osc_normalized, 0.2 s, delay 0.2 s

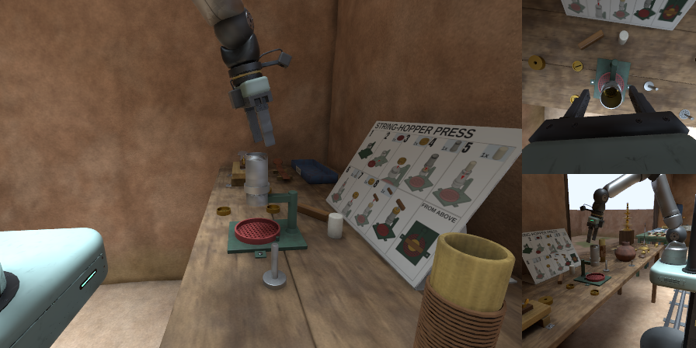R 435 303 997, 25 5 -97, 22 -97 1, 72. Base. Camera 382 -229 1052, 9 96 -25, 100 -9 -1

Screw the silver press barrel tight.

[-0.022, -0.015, -0.075, -0.041, 0.082, 0.135, -0.32, 0.000, 0.000, 0.000]
